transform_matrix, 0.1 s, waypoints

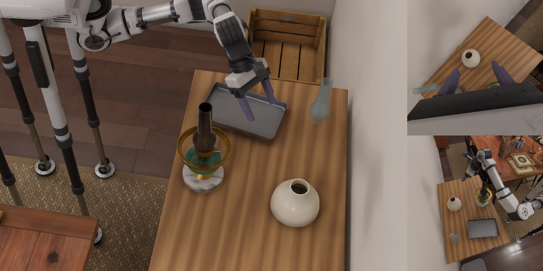R 759 -351 401, 43 -39 -81, -66 -75 1, 74. Camera 656 -1357 1595, -3 60 -80, 100 7 2
matrix: 0.615 -0.659 0.433 0.759 -0.534 -0.752 -0.386 -0.351 0.580 0.006 -0.815 0.401; gripper: 0.074

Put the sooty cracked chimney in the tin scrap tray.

matrix: 0.610 -0.664 0.432 0.688 -0.535 -0.748 -0.393 -0.325 0.584 0.008 -0.812 0.387
